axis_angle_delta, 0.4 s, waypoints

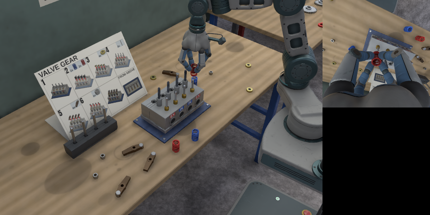R 515 43 222, 0 0 -100, 53 85 0, 23, tips 0 -21 157, 21 0 157, 0 22 157, -21 0 157. Base. Camera -34 1019 996, 44 -60 -67, -81 -58 -1

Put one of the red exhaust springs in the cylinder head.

position: -0.1 0.2 -7.9; rotation: 0.95 0.14 0.27 0.3; gripper: 0.8; thumb: 0.0 0.9 -0.4; index: -1.5 0.0 -0.7; middle: 0.0 -1.5 -0.7; ring: 1.4 0.0 -0.7
